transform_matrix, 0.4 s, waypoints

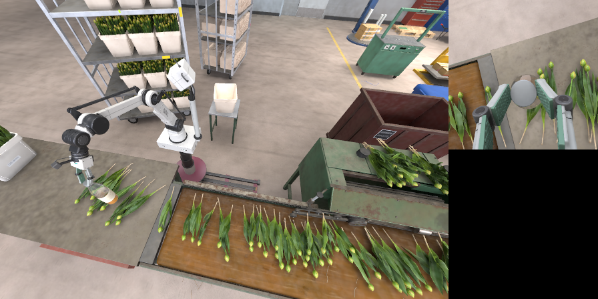R 819 -78 355, 50 -5 -87, -10 -100 0, 35. Base. Camera 1017 686 1149, -58 -11 -80, -22 98 2
matrix: 0.862 -0.096 0.498 0.819 -0.084 -0.995 -0.048 -0.078 0.500 0.000 -0.866 0.355; gripper: 0.035
base: 0.000 0.000 0.000

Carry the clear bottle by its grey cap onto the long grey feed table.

matrix: 0.862 -0.099 0.498 0.819 -0.084 -0.995 -0.052 -0.077 0.500 0.003 -0.866 0.356; gripper: 0.015
base: 0.001 -0.074 -0.159
